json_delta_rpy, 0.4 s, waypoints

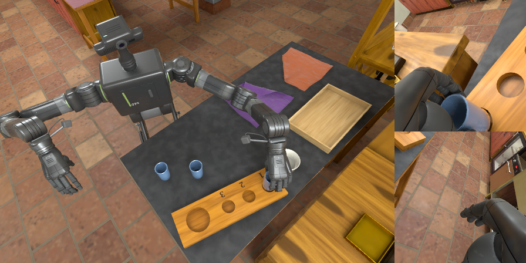R 439 -295 177, 0 0 -100, 97 25 0, 96, tips 15 -12 123, 21 106 124, 4 106 125, -13 107 122, -28 104 102. L 651 405 96, 0 0 -100, -98 18 0, 45, tips 15 -15 125, 21 -75 126, 4 -76 126, -13 -69 122, -27 -71 109. Base. Camera 911 131 892, -58 8 -81, 27 96 -10

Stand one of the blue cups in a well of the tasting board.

{"right": {"position": {"x": -0.2, "y": 0.1, "z": 0.1}}, "left": {"position": {"x": 0.0, "y": 0.1, "z": -11.9}, "grip": 0.32, "thumb": {"thumb_x": 0.1, "thumb_y": -11.4, "thumb_z": -1.2}, "index": {"index_x": -0.3, "index_y": 6.2, "index_z": -0.9}, "middle": {"middle_x": 0.4, "middle_y": 4.5, "middle_z": -1.0}, "ring": {"ring_x": 0.1, "ring_y": 0.7, "ring_z": -0.1}, "little": {"little_x": 0.1, "little_y": 0.1, "little_z": 0.0}}}
